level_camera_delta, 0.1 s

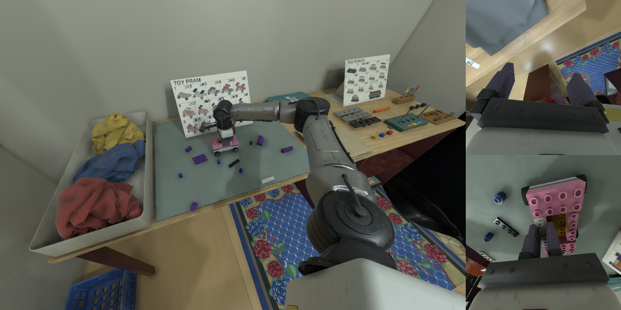R -37 520 569, 1 100 0, -30 0 95, 15. L -354 286 -420, 0 100 0, 36 0 93, 94. Head -69 47. Camera 593, 0 73 68, 100 0 0

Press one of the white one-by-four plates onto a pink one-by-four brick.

R500501500500500500515 L500500500
